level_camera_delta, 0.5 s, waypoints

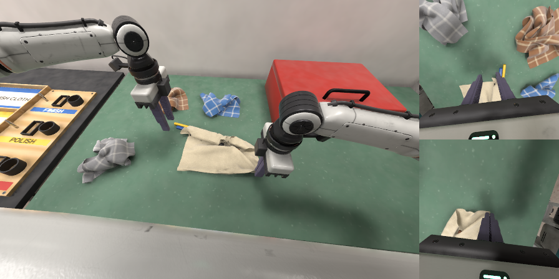R 159 444 190, 0 100 0, -12 0 -99, 2. L -145 381 348, 7 100 -1, 15 0 99, 40. Base. Head 6 54. Camera 1268, 0 81 58, 100 0 0

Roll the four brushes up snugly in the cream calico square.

R500500500500500500498 L513520534502519506508 B500500500
